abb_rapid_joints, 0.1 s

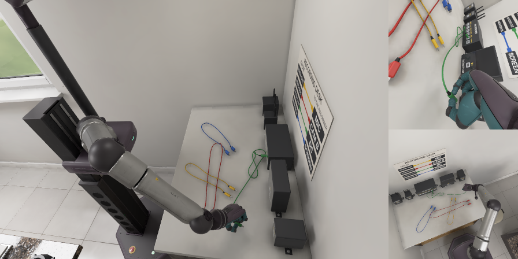R joints 42 71 21 68 -140 -36 35, 660 -206 53, 39 -16 -91, 38 93 0, 2, tips 18 34 107, 20 56 108, 6 45 62, -10 44 55, -22 42 50. Torso joints 807. Base. Camera 693 -554 911, -24 70 -68, 97 16 -18
MoveAbsJ [42.2,71.4,21.1,68.4,-140.2,-36.2,34.8], vmax, fine, tool0;
g_MoveTo 1.6;
Set_thumb [18.2,34.0,106.6];
Set_index [19.6,56.1,108.2];
Set_middle [6.4,45.2,61.5];
Set_ring [-10.0,43.7,55.2];
Set_little [-22.2,42.1,50.2];
Set_torso [807.2];
Set_base [0.0,0.0,0.0];

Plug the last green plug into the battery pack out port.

MoveAbsJ [40.1,78.1,18.6,59.9,-141.5,-42.9,31.1], vmax, fine, tool0;
g_MoveTo 0.0;
Set_thumb [18.5,43.5,101.4];
Set_index [20.6,48.0,103.2];
Set_middle [6.3,45.2,61.9];
Set_ring [-10.1,43.6,55.4];
Set_little [-21.9,42.1,50.1];
Set_base [0.0,0.2,0.0];
